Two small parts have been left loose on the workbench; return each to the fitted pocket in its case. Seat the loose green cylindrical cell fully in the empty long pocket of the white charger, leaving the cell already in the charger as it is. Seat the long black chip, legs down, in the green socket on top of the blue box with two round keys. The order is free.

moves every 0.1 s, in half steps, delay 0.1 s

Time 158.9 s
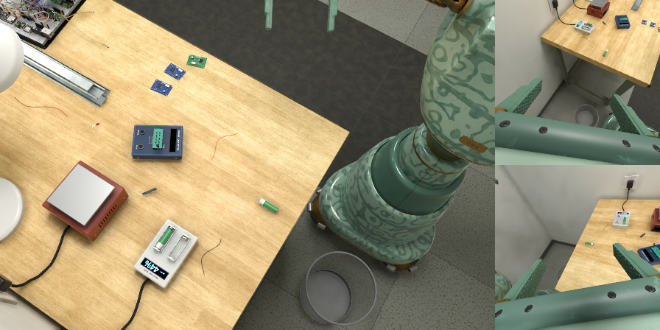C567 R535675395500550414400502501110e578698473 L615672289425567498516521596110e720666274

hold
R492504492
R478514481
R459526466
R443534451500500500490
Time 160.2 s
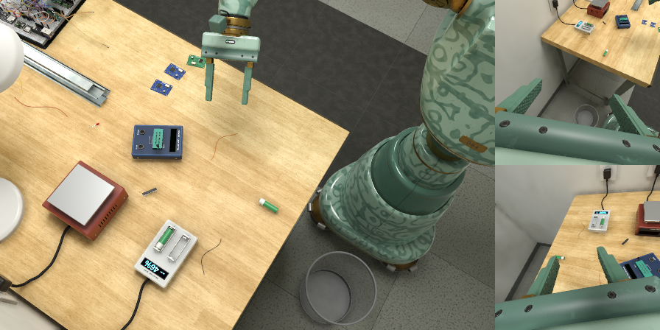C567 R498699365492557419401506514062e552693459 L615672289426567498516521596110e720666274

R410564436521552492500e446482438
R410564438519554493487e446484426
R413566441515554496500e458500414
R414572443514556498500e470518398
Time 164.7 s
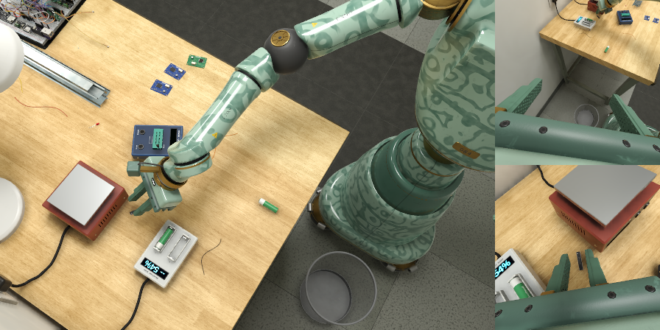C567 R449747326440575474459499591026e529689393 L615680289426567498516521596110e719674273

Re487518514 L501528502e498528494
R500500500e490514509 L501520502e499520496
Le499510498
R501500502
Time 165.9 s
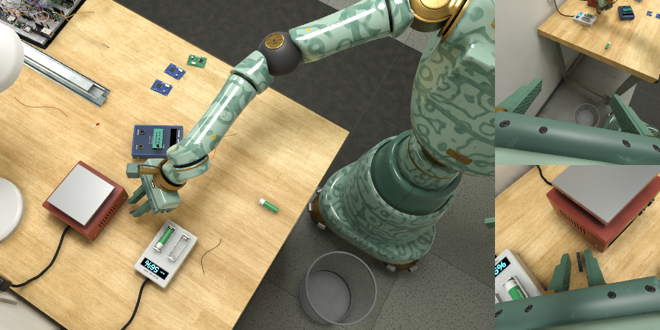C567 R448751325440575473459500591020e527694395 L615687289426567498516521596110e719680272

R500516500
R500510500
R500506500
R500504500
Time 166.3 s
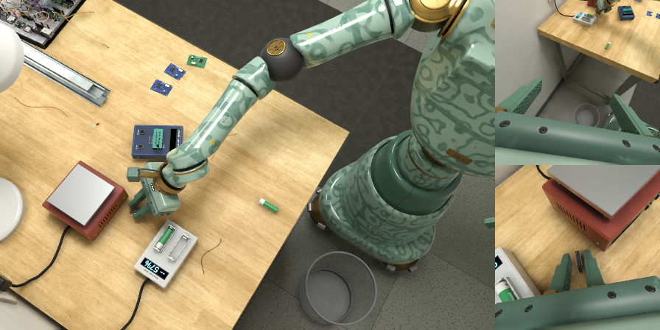C567 R448754325440575473459500591020e528695392 L615687289426567498516521596110e719680272

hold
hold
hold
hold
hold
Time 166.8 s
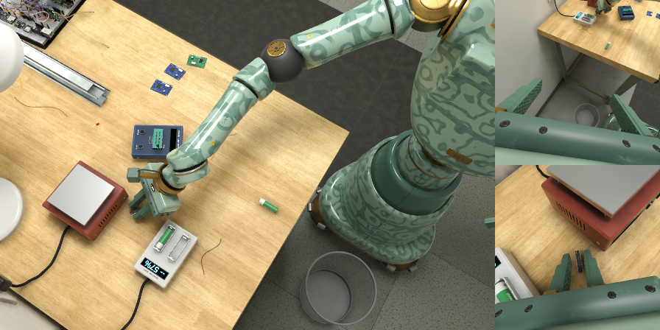C567 R448754325440575473459500591020e528696392 L615687289426567498516521596110e719680272

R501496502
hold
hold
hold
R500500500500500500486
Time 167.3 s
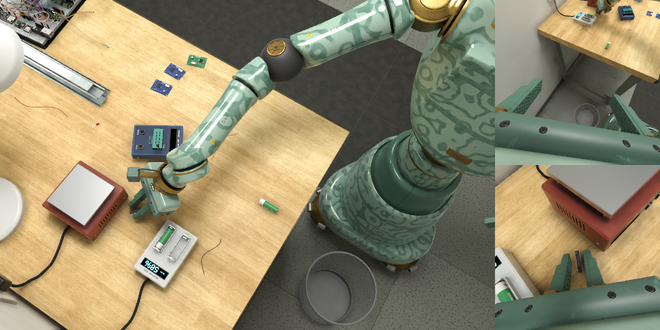C567 R448754325440575473459500591020e528695392 L615687289426567498516521596110e719680272

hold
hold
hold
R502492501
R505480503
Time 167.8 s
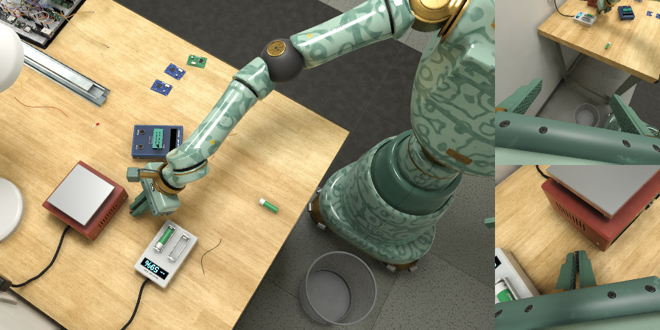C567 R448754325440575473459500591007e528695392 L615687289426567498516521596110e719680272

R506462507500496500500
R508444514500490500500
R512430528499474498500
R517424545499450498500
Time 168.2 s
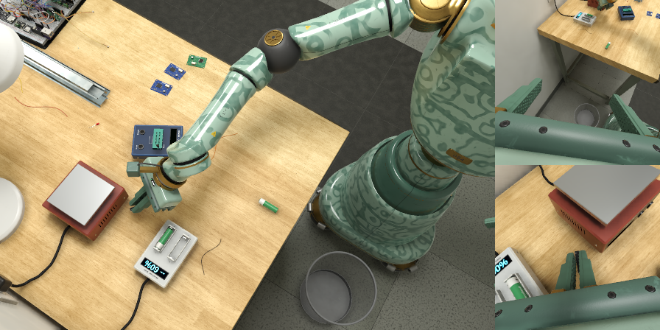C567 R450745326442575470454500589007e524691403 L615687289425567498516521596110e719680272

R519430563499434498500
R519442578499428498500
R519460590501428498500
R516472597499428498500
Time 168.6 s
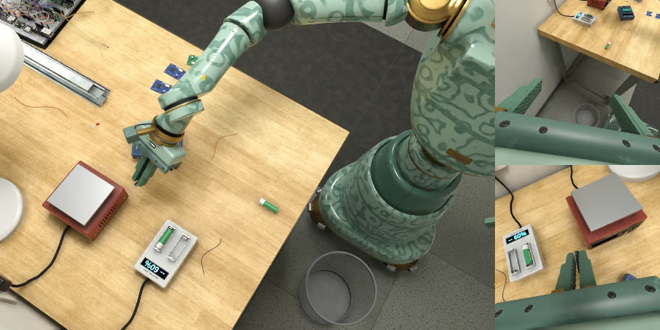C567 R454732340461576447419500559007e523682425 L615687289425567498516521596110e719680272

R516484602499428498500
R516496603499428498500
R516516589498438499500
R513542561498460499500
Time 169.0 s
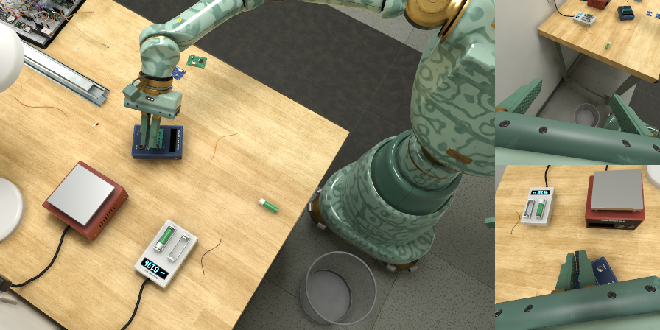C567 R457729359488576436402500518007e525679432 L615687289425567498516521596110e719680272

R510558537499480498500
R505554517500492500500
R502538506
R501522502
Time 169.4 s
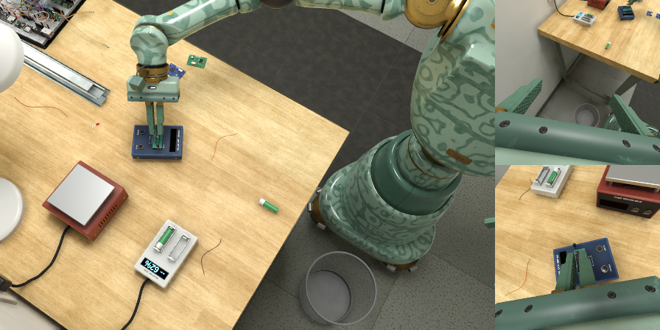C567 R459740368501575434400500499007e525684429 L615687289426567498516521596110e719680272

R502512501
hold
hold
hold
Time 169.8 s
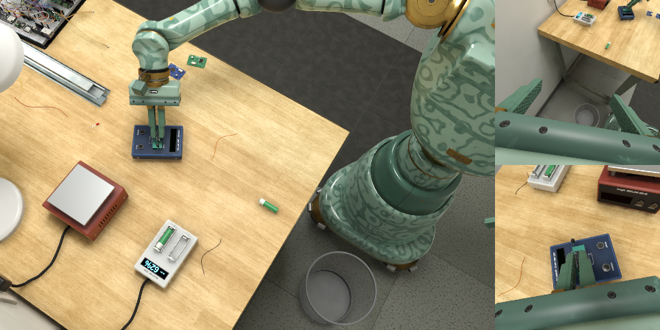C567 R459742368501575434400500499007e525684429 L615687289426567498516521596110e719680272

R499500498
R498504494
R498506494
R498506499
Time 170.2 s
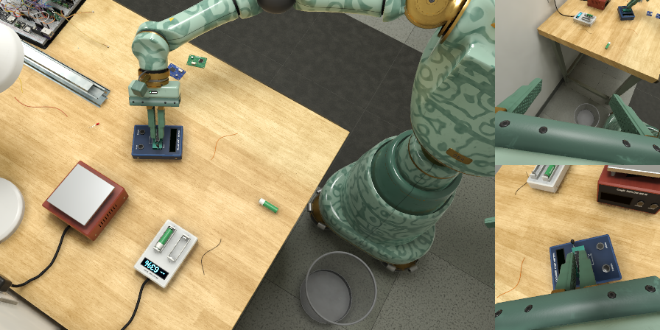C567 R459743367501575434400500499007e525685428 L615687289426567498516521596110e719680272

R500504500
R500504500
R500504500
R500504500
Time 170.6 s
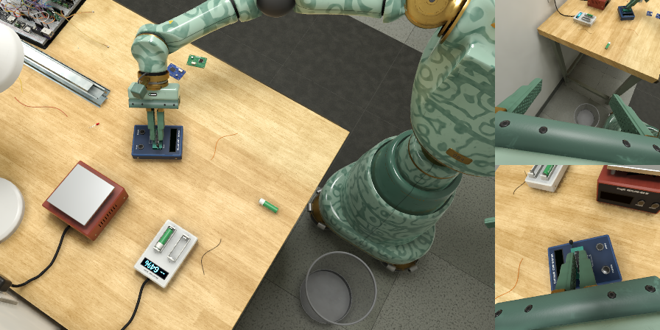C567 R458744367500575434400500499007e524686427 L615687289426567498516521596110e719680272

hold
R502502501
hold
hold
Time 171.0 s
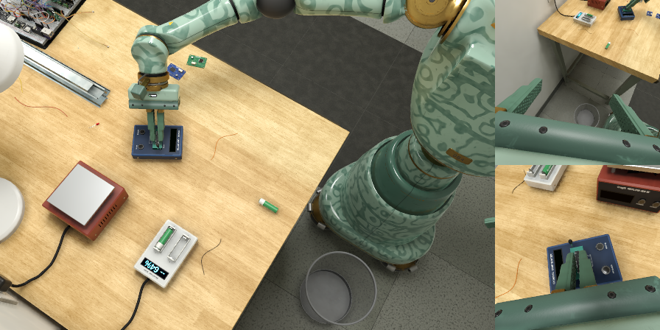C567 R459745367500575434400500499007e525686427 L615687289426567498516521596110e719680272

R500500500
hold
R500500500500500500509
hold
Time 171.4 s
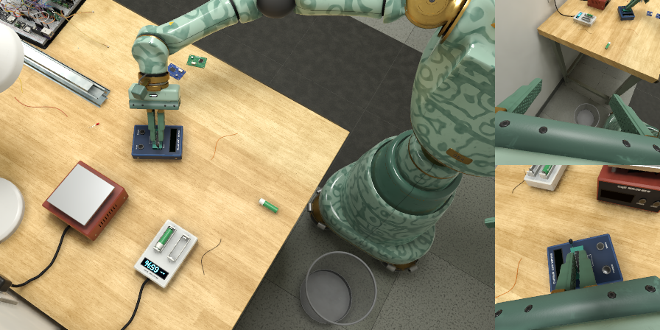C567 R458745367500575434400500499017e525686427 L615687289425567498516521596110e719680272

R500498500
hold
R500496500
R500488500
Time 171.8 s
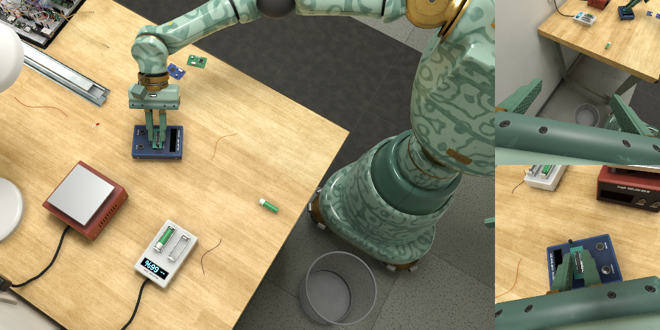C567 R458745367501575434400500499016e525686427 L615687289426567498516521596110e719680272

R502476499502502499500
R513458494504506499500
R525446487507514496503
R542448478514534492500
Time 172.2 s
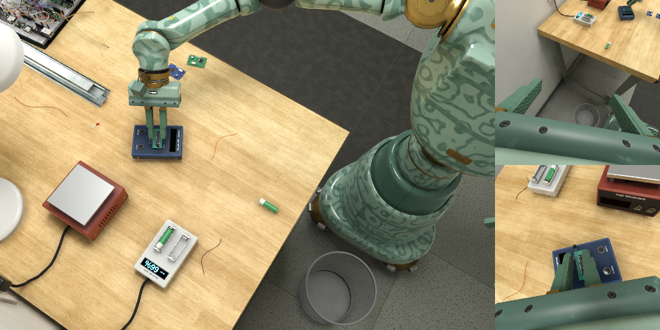C567 R461737365498577436400502504019e525681433 L615687289426567498516521596110e719680272

R558458469521552486504
R568470462523562485500
R570476460522566488500
R573484457520570490504
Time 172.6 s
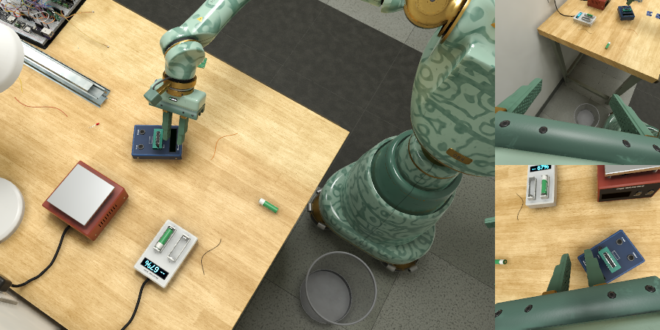C567 R474730358484587454411507545023e527673440 L615687289426567498516521596110e719680272

R577488456517574495500
R581492455515578500504
R581496455513580503500
R576500458510574506504
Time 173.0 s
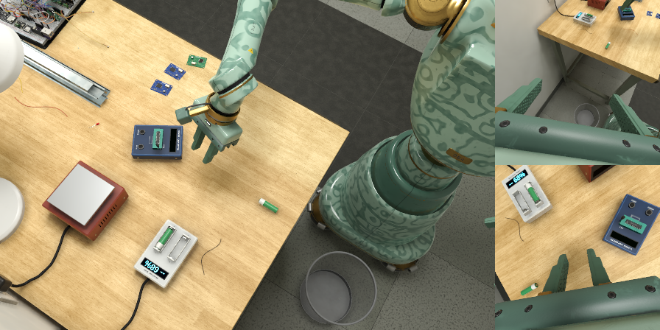C567 R489729350469592475442502581031e525676435 L615687289426567498516521596110e719680272

R567504463507564509500
R560508469505556509504
R560510469503554512500
R560512469504554515500
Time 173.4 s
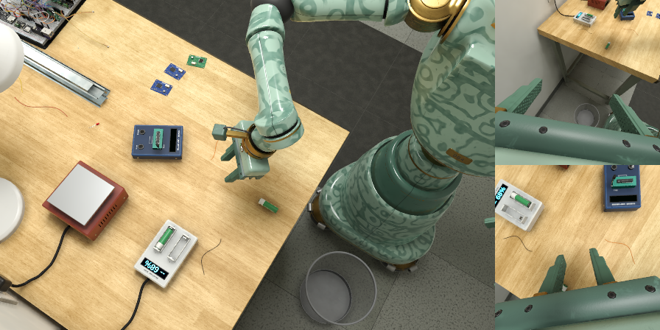C567 R503730342457590497484495599039e522683418 L615687289426567498516521596110e719680272

R558514469503556518500
R562526468500562523500
R568534469499566527500
R560544471497556528500e541494377
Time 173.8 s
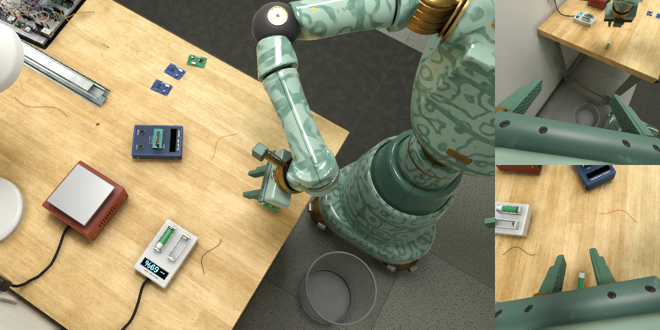C567 R516735335448583520528494596039e522673395 L615687289426567498516521596110e719680272

R547550477498542523500e542506403
R528548488499524513500e531512440
R515540496e518512468
R506526500e506508490
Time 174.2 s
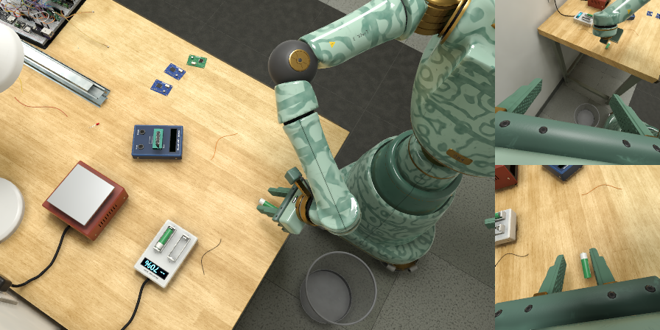C567 R524746331444575535553500585039e531674372 L615687289426567498516521596110e719680272

hold
hold
hold
R499504504
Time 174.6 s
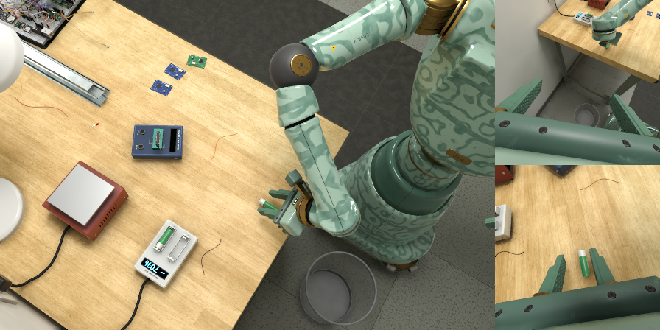C567 R525747331444576535553500585039e531674372 L615687289425567498516521596110e719680272

R498512507500500500493e500500500
R498520509e501502498
R500522508498500501490e501504498
R500520508e501506498
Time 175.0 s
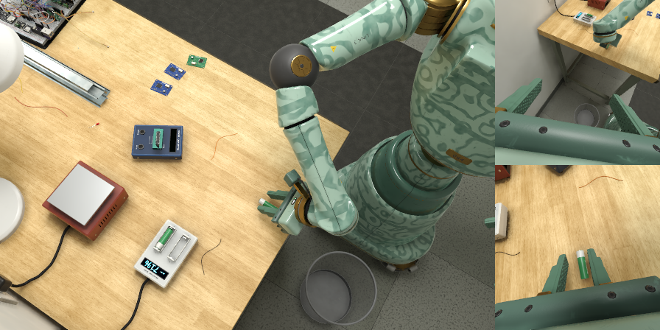C567 R524751332444576534553500585028e531675372 L615687289426567498516521596110e719681272

R501514504e502504499
R501510502e503500495
R501506502e503498495
R501504502e501498498
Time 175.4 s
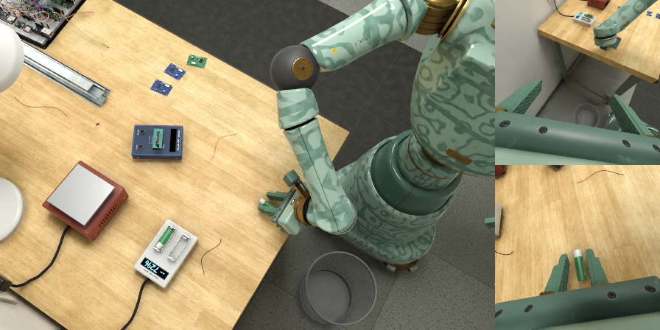C567 R524753333444576534553500585028e531675372 L615687289426567498516521596110e719680272

R500500500500500500497
hold
hold
hold
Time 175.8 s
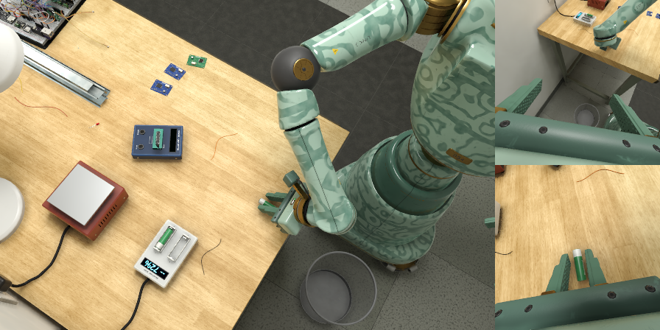C567 R524754333444576534553500585025e531675371 L615687289426567498516521596110e719680272

hold
R501498502500500500475
hold
hold
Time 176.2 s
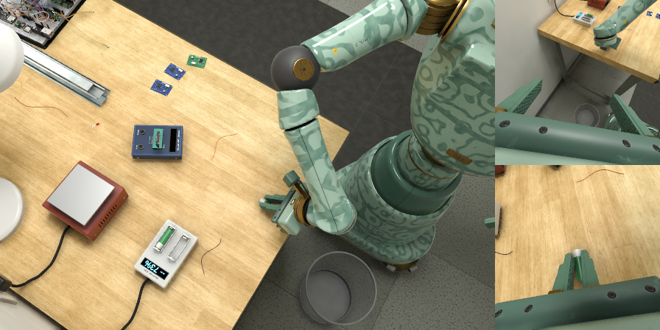C567 R524754333444576534553500585012e531675371 L615687289426567498516521596110e719680272

hold
R497494497
R492484492e502482493
R479472483e504470491
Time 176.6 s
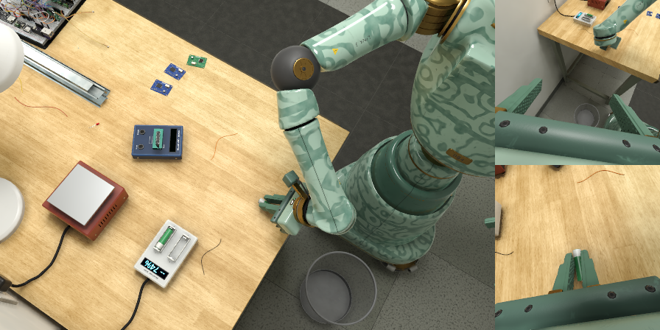C567 R524753332444576534553500585012e531674371 L615687289426567498516521596110e719680272

R463460471
R441450460500496500500
R422448449501492502500
R414454445502476506500
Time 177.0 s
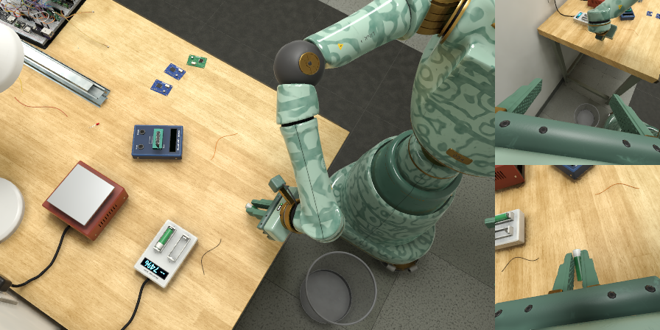C567 R514744325444576534551500586012e532668370 L615687289425567498516521596110e719680272

R422466449503450510500
R429476453503432512500
R434480456503424512500
R438484455501424512500
